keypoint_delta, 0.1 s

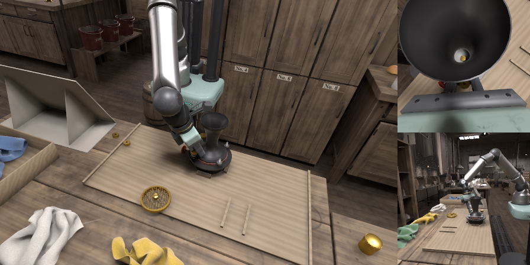R 33 518 565, 42 89 18, 41 0 -91, 29. Camera 610, 4 62 78, 100 -6 0

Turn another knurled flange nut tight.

R478500495500500501500500501
